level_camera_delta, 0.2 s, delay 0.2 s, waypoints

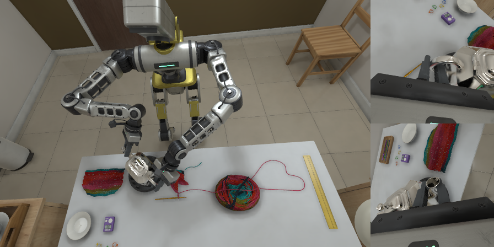R -334 741 292, -40 71 -58, -49 37 79, 20. L -187 767 141, -53 67 -52, -68 4 74, 11. Camera 1623, -7 86 50, 100 8 0

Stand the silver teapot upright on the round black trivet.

R499501501498501499480 L498504501499500499489
